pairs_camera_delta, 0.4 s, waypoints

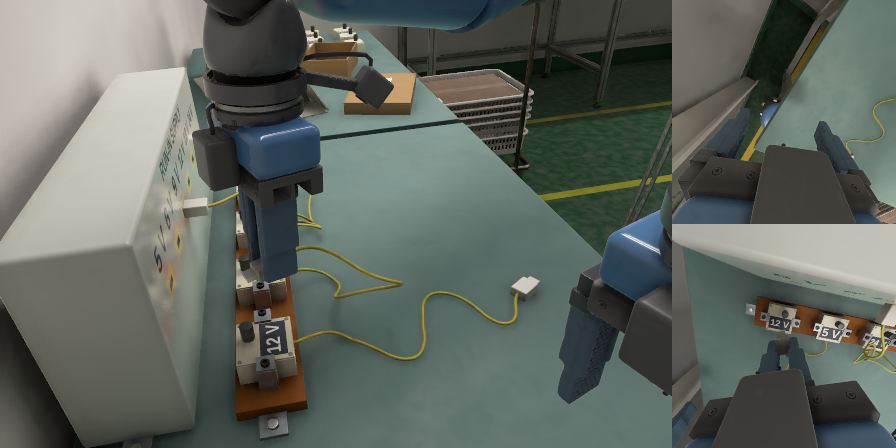R -53 26 422, 1 86 51, -52 -43 73, 17. L 180 119 279, 7 84 54, -49 -44 75, 94. Base. Camera 365, -7 -84 -54

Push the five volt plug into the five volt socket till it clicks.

R: position x=-41 y=+8 z=-9 rotation rx=+0.2 ry=+16.4 rz=+14.5 grip=-17 | L: position x=+0 y=+0 z=+0 | base forward=+0 left=+0 turn_left=+0.0
